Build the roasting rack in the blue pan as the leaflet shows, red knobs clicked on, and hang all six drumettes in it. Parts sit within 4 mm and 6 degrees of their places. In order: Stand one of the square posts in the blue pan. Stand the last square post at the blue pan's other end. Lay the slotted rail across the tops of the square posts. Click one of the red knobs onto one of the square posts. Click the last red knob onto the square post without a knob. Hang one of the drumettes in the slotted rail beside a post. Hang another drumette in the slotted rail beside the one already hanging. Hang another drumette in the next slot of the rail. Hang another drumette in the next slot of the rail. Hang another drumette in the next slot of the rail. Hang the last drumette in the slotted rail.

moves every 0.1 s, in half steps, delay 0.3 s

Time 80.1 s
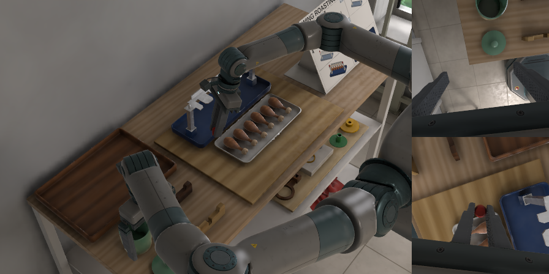C547 R495821561478597491465501594022e589757598 L459801441500600500565500576128e501721368

R439476580501528504500
R455492562503522503500
R475504535
R490504517
hold
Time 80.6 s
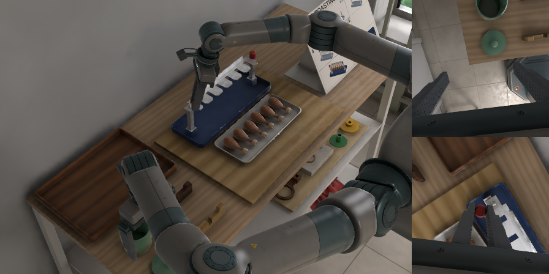C547 R479813581475597496488501599022e581753591 L459801441500600500565500576128e501721368

hold
hold
R504504501498500500500
R504512501
R505518503
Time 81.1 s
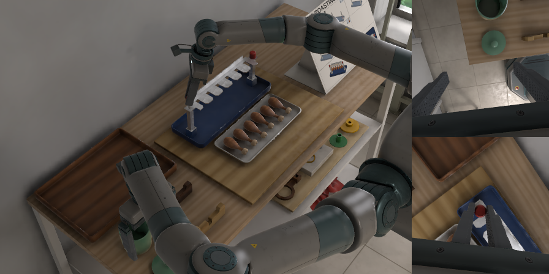C547 R477814584474597498491500600022e580753589 L460801441500600500565500576128e501721368

R504522501
R502524501
R502526500
R502524500
R502520500
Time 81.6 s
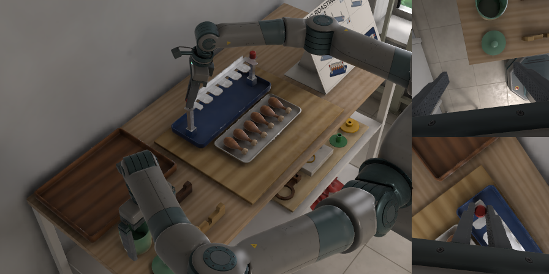C547 R477818584474597497491501600022e580755590 L459801441500600500565500576128e501721368

R502520500
R502524500
R502526501
R502528501
R502528501
